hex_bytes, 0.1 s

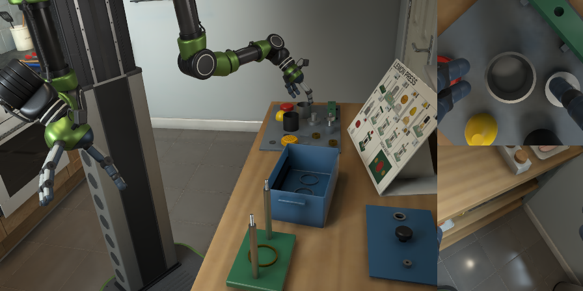R -286 400 622, 29 71 -64, -68 -32 -66, 126, tips 0 -75 146, 12 74 147, -12 74 147. L 277 612 1500, 36 91 20, 47 0 -88, 74, tips 0 46 146, 12 -45 147, -12 -45 147. Base. Camera 707, -4 47 88, 100 9 0

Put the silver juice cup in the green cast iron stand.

80080080080080080000080080080080080080080080080080080B8287EA76E7F669E800800800800800800800800800800800800
